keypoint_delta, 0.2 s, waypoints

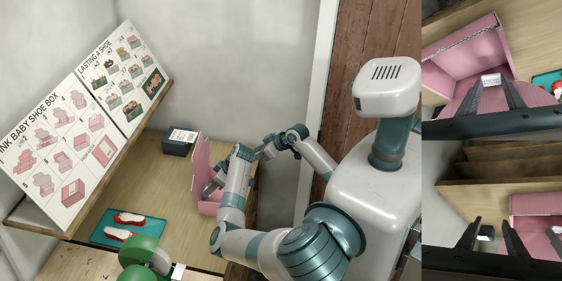R 112 1173 1344, -64 68 36, -49 0 -87, 50. L -52 1196 1185, -48 85 24, -46 -1 -89, 47. Base. Camera 2159, -2 63 78, 100 4 0

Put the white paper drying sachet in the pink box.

R500500500 L495548505502501507500500498 B500500500
